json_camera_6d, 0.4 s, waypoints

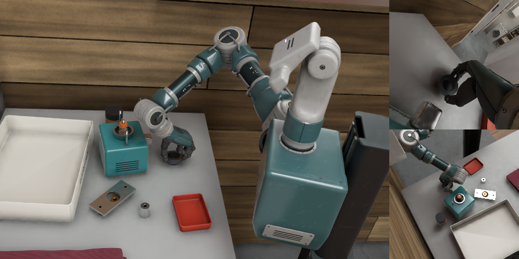R -58 86 1431, -10 81 58, 90 -18 39, 48, tips 15 10 124, 25 76 125, 6 70 124, -10 43 56, -22 42 51. Base. Camera 953, 11 -80 -59
{"arm": {"position": [-0.058, 0.086, 1.431], "rotation": [-0.422, -0.564, 0.709, 0.901, -0.178, 0.394], "gripper": 0.048, "thumb": [0.015, 0.010, 0.124], "index": [0.025, 0.076, 0.125], "middle": [0.006, 0.070, 0.124], "ring": [-0.010, 0.043, 0.056], "little": [-0.022, 0.042, 0.051]}, "base": [0.000, 0.000, 0.000]}

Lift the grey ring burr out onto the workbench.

{"arm": {"position": [-0.059, 0.090, 1.435], "rotation": [-0.422, -0.565, 0.709, 0.901, -0.177, 0.395], "gripper": 0.033, "thumb": [0.016, 0.017, 0.124], "index": [0.024, 0.072, 0.125], "middle": [0.006, 0.069, 0.124], "ring": [-0.010, 0.043, 0.056], "little": [-0.021, 0.041, 0.051]}, "base": [0.000, 0.000, 0.000]}
